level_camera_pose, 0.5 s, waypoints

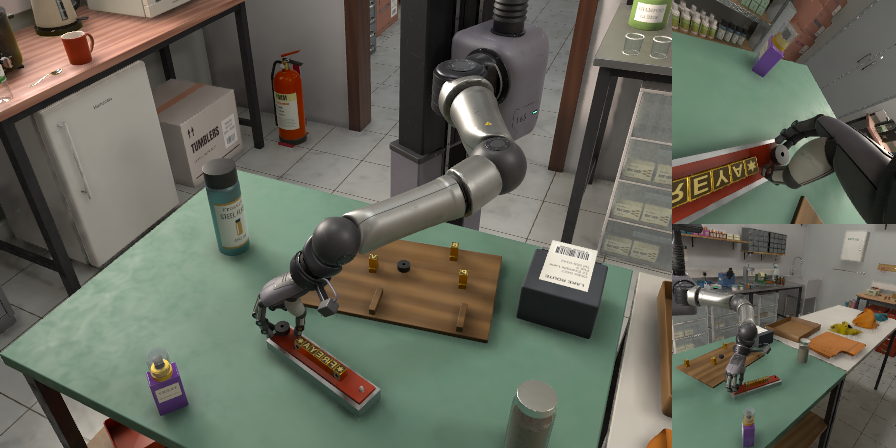R -119 707 675, 2 100 -1, -99 2 15, 31, tips 13 18 105, 20 61 105, 5 62 105, -8 34 54. Base. Camera 749, -3 59 80, 100 5 0
R470677419502600499401502515031t500500500i500500500m500500500r500500500 B500500500

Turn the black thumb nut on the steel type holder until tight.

R470677419500600501430501428032m500501500r500500501
